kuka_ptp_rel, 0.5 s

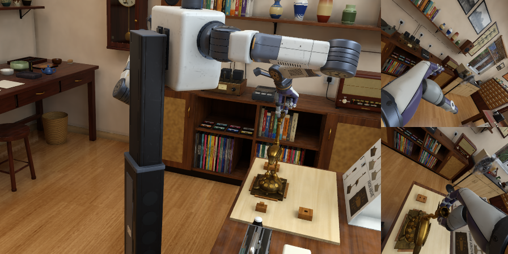R joints 91 52 -113 135 38 -56 70, 420 -113 330, -1 0 -100, 86 51 -1, 23, tips 15 28 124, 24 65 125, 6 67 125, -10 43 56, -22 42 51. L joints -29 12 86 131 102 -67 43, 264 492 533, 79 -59 -14, -60 -80 -4, 96, tips 15 12 123, 21 -106 124, 4 -106 125, -13 -107 122, -28 -104 102. Torso joints 886. Base. Camera -566 -1277 782, 42 84 -34, 90 -43 6

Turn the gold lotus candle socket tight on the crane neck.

R: PTP_REL {A1 -7.80, A2 -18.58, A3 8.74, A4 -3.60, A5 7.03, A6 -45.18, A7 53.12}
R: GRIP(8.4)
R: SET_middle({middle_x -0.8, middle_y -1.1, middle_z -0.2})
L: PTP_REL {A1 -0.07, A2 0.10, A3 0.19, A4 0.05, A5 0.12, A6 -0.03, A7 0.17}
SET_torso({t1 -1.1})
